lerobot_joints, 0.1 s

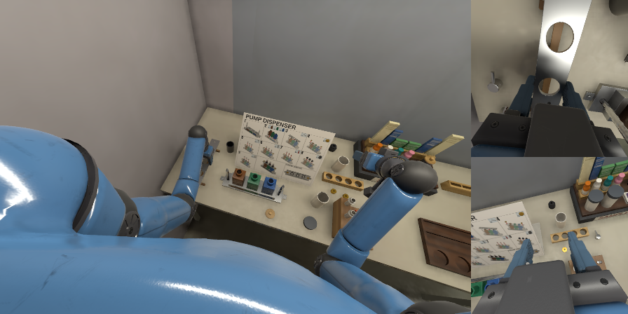R joints 17 9 133 10 -98 -9, 543 -312 1156, 70 -2 -71, -3 -100 0, 61. L joints 14 14 81 0 -95 -14, 510 321 863, 0 -1 -100, 0 -100 1, 49. Torso joints 777. Base. Head 18 58. Camera 96 22 1688, 50 16 -85, 31 -95 0
{"right_j1.pos": 16.7, "right_j2.pos": 9.2, "right_j3.pos": 132.7, "right_j4.pos": 10.5, "right_j5.pos": -98.3, "right_j6.pos": -9.0, "right_grip.pos": 65, "left_j1.pos": 13.9, "left_j2.pos": 13.7, "left_j3.pos": 81.0, "left_j4.pos": 0.3, "left_j5.pos": -94.6, "left_j6.pos": -13.9, "left_grip.pos": 53, "t1.pos": 776.9, "forward.pos": 0.0, "left.pos": 0.0, "turn_left.pos": 0.0, "pan.pos": 17.9, "tilt.pos": 58.3}

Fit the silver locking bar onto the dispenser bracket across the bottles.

{"right_j1.pos": 16.8, "right_j2.pos": 9.2, "right_j3.pos": 132.8, "right_j4.pos": 10.6, "right_j5.pos": -98.3, "right_j6.pos": -9.0, "right_grip.pos": 65, "left_j1.pos": 12.6, "left_j2.pos": 12.4, "left_j3.pos": 93.0, "left_j4.pos": 0.3, "left_j5.pos": -105.3, "left_j6.pos": -13.5, "left_grip.pos": 42, "t1.pos": 777.0, "forward.pos": 0.1, "left.pos": -0.1, "turn_left.pos": 0.0, "pan.pos": 17.8, "tilt.pos": 58.3}
